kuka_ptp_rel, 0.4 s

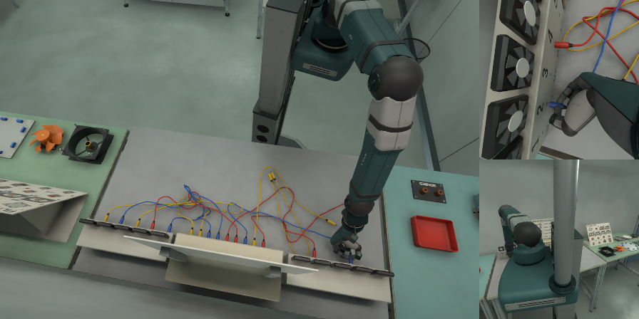R joints 62 75 81 -5 137, 377 -577 43, 72 -49 -49, -59 -5 -81, 1, tips 17 34 106, 19 56 108, 7 45 63. Torso joints 867. Base. Camera 68 -780 943, -19 40 -90, 92 39 -1

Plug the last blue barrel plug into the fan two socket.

PTP_REL {A1 0.12, A2 0.24, A3 -0.76, A4 0.53, A5 -0.11}
GRIP(0.3)
SET_thumb({thumb_x 0.5, thumb_y 4.8, thumb_z -2.9})
SET_index({index_x 1.5, index_y -5.2, index_z -3.3})
